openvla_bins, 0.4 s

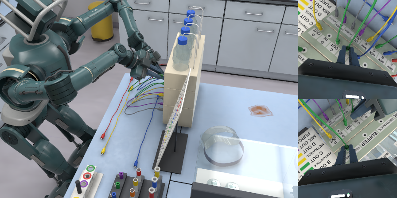R 39 -104 1391, 77 35 54, 19 -93 33, 12. L 68 -103 1526, 61 79 0, 21 -16 97, 12. Base. Camera 1048, 0 -77 -64

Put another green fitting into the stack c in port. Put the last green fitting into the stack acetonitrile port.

140 130 126 128 128 128 1 137 129 126 128 127 128 0 128 128 128
